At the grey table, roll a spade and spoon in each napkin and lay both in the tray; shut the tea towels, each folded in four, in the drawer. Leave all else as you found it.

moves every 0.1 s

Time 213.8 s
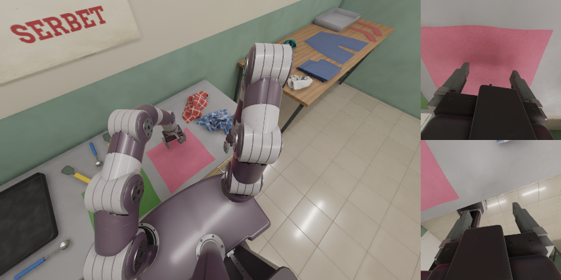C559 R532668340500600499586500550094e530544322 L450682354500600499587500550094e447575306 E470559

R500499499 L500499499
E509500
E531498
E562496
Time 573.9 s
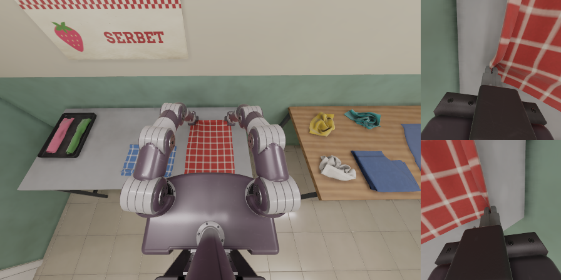C562 R535721408496587549502451587003e541616337 L470721409506587549500549413003e461614339 E500562

R499488485495500500500 L500488485495500500500
R499483480494500499500 L501483480494500500500
R499479476494500499500 L501479476494500500500
R499476472494500500500 L501476472494500500500
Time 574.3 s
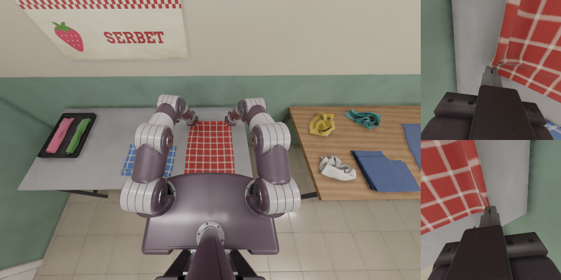C562 R535713400497591542502458591003e541604337 L470713400505591542500542409003e462603339 E500562

R499473469494500500500 L501473469494500500500
R499473469494499500500 L501473469494500501500
R498474470494499499500 L501473470494500501500
R498472471493500499500 L501472471493500501500
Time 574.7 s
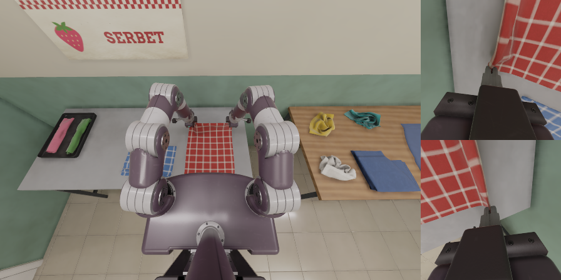C562 R535701387497594535501465594003e540588334 L470701388505594535500535406003e462587336 E500562

R499470471492500499500 L501470472492499501500
R499468471491500500500 L501468471491499501500
R499468470491500500500 L501468470491500501500
R499474469491500500500 L501474469492501501500
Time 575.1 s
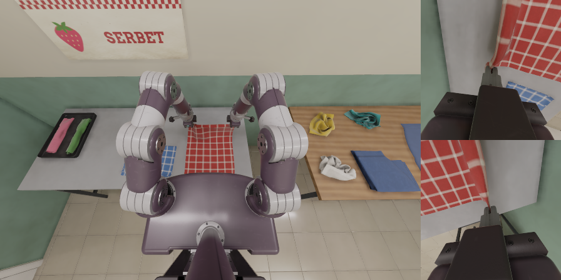C562 R535688375498597524501477597003e540572329 L470688376503597524500524403003e463572330 E500562

R500482467491500499500 L500481468492500501500
R500490463491500499500 L500490464491500501500
R499498461491500499500 L501498461490500501500
R499506463492500499500 L501507463492500501500
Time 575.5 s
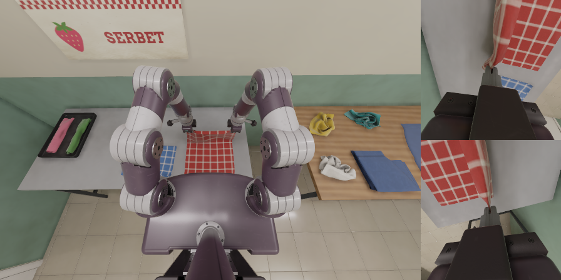C562 R534685360499599511501489599003e539564324 L470685361502599511500511401003e463564325 E500562

R500514468494500499500 L500514468494500501500
R500523472495500500500 L500523471495500500500
R500531472495500500500 L500530473495500500500
R500533474495500499500 L500533475495500501500
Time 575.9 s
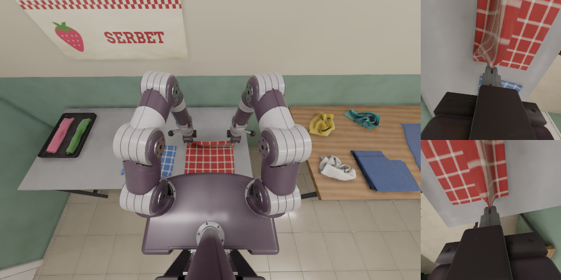C562 R535696348500600503501497600003e538570326 L470696348501600503500503400003e465570327 E500562

R499531475495500499500 L500531475495500501500
R499528475495500499500 L500528474495500501500
R500525474495500499500 L500525474495500501500
R500524473494500499500 L500524474495500501500
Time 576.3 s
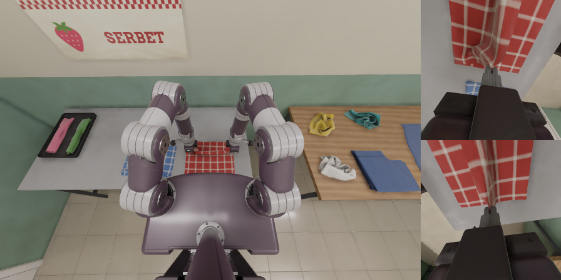C562 R534709337501600495501505600003e536581330 L470709337499600496500496400003e468581331 E500562

R500522475494500499500 L500523475494500502500
R500519479494500499500 L500519479494500502500
R500514484495500499500 L500513484495500501500
R500506491497500500500 L500506491497500501500
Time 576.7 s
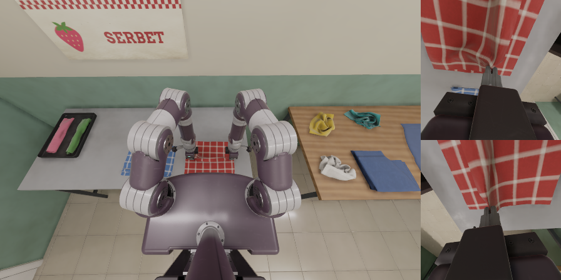C562 R534716329503599487501513599003e534589332 L470716329497599487500487401003e470589332 E500562

hold
hold
hold
hold
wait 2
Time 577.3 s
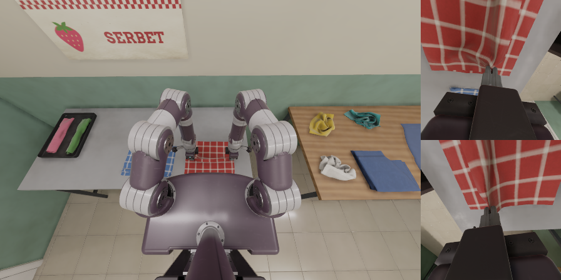C562 R534716329502599486501514599003e534590332 L470717329496599487500487401003e471590332 E500562

R500500494499500500500 L500500494499500500500
R500500489498500499500 L500500489498500500500
R500499486498500499500 L500499486498500501500
R500500485498500499500 L500500484497500501500
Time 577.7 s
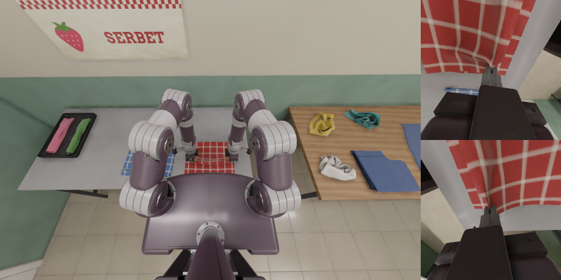C562 R534717324503599484501516599003e533590332 L470717324495599484500484401003e472590332 E500562

R500505484498500499500 L500505484
R500511484498500500500 L500510485498500501500
R500515486498500500500 L499515486498500501500
R500517488498500499500 L499517488498500501500
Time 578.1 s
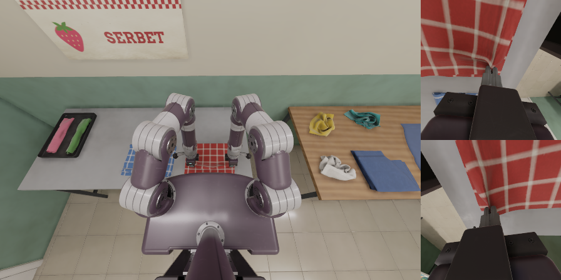C562 R534722318504598481501519598003e531595332 L470722318494598481500481402003e474595332 E500562

R500516490 L499516490
R500513493 L500513493
R500510496500500500500 L500510495
R500507497 L500507496
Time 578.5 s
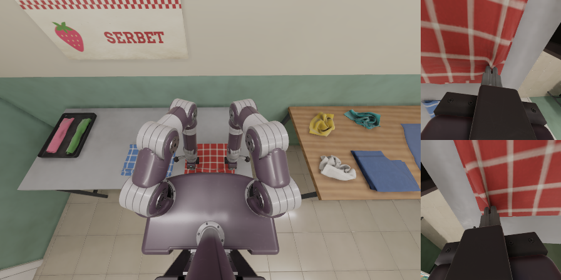C562 R534728315505598480501520598003e530602332 L470728316494598481500480402003e475601332 E500562

R500503497 L500504498
Re503501491 Le494501484
hold
L499498498
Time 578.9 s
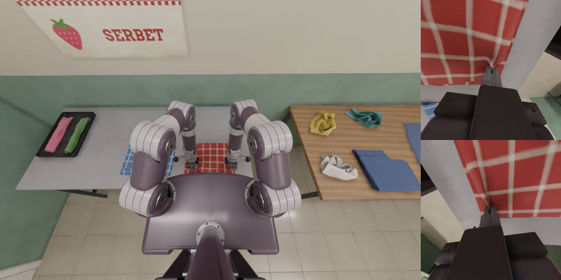C562 R534725315505598480501520598003e531600330 L470726316494598481500481402003e474600328 E500562

hold
hold
hold
hold
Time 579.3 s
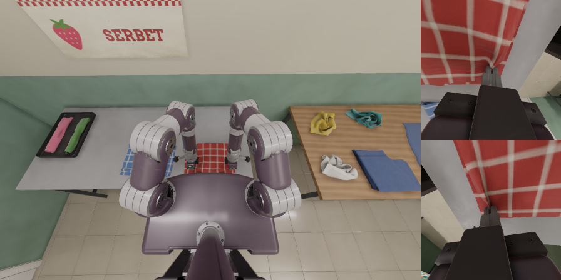C562 R534726315505598480501520598003e531600330 L470726315494598480500480402003e474600328 E500562

hold
hold
hold
L496499500
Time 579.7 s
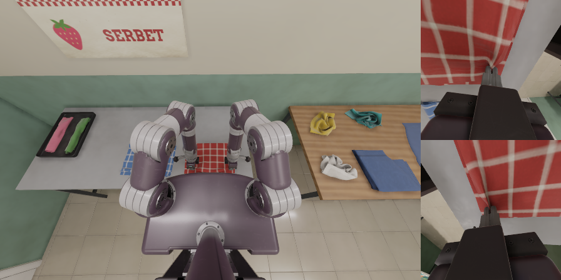C562 R534726315505598480501520598003e531600330 L470726316494598481500481402003e474600328 E500562

R500500499500500500512 L494499499500500500513
R500499499 L495499498
R500498498500500500515 L498498498500500500516
R500497498 L500497498
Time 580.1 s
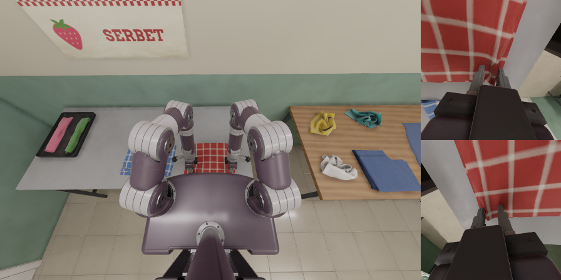C562 R534725315505598480501520598030e531600330 L468725315494598481500480402030e472599329 E500562

R500496497501500500510 L501496497500500500510
R500492497502500500500 L500493497501500499500
R500488497503500501510e502488491 L500489497503500499510e498489493
R500485497503500501500e504484486 L500485498503500499500e498484493
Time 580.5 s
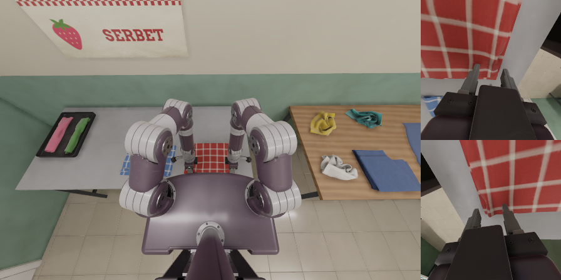C562 R534721314504598483501517599050e531596328 L468722314495598483500483401050e472596327 E500562

R500481498503500501500e504481484 L500481498503500499500e499481497
R500477501504500501500 L500477500504500499500
R500475504506500502500e506474479 L500475503506500498500
R500471505507500502500 L500471505507500498500
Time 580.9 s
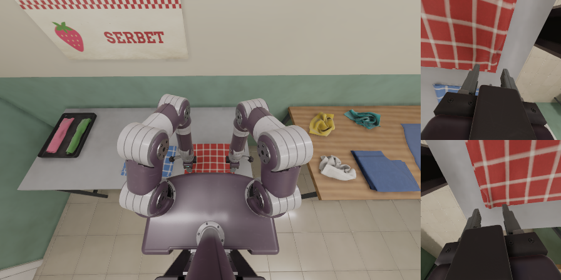C562 R534714315502600491501509600050e533589320 L468714315497600491500491400050e471589325 E500562

R500469505507500502500 L500469505507500498500
R500473505506500501500e507474477 L500473505506500498500
R500478505505500501500e507481475 L500478505506500499500
R500487503504500501500e504489485 L500487503
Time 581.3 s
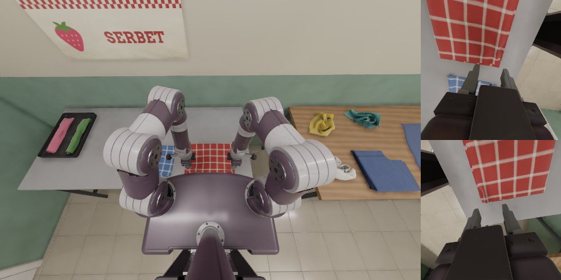C562 R534703318500600500501500600050e536577311 L468703319500600500500500400050e469577320 E500562

L500496501501500500500
hold
hold
hold
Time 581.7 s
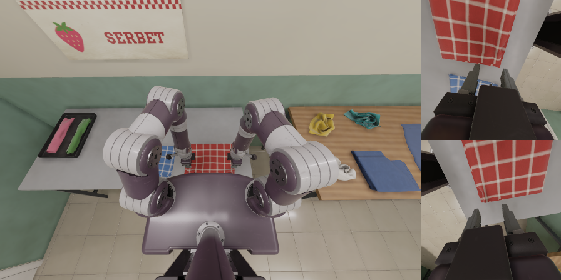C562 R534703318500600500500500600050e536577309 L468703319500600500500500400050e468576320 E500562

hold
hold
hold
L499500499
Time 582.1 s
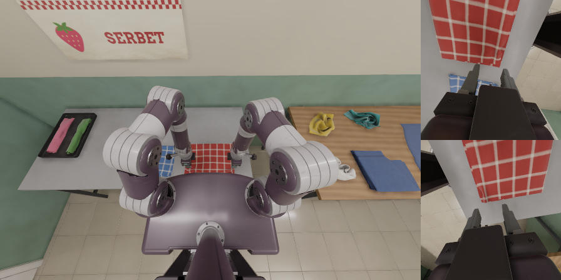C562 R534703318500600500500500600050e536577310 L468703319500600500500500400050e468576320 E500562

hold
hold
hold
B498500500
B493500500
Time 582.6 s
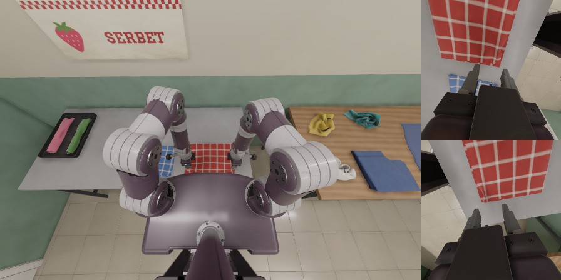C562 R534703318500600500500500600050e536577309 L468704318500600500500500400050e468576320 E500562

B485500500
B476500500
L500498496 B468499500
B460499500
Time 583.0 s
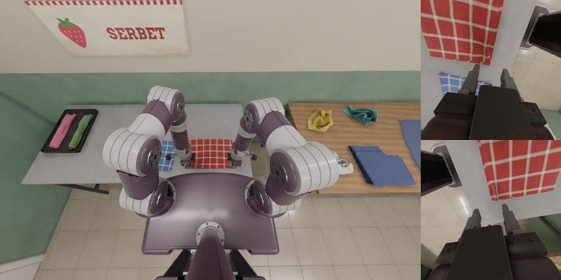C562 R534703317500600500500500600050e536576310 L468703317500600500500500400050e469576321 E500562

B454499501
B448499501
B444499500
B440499500
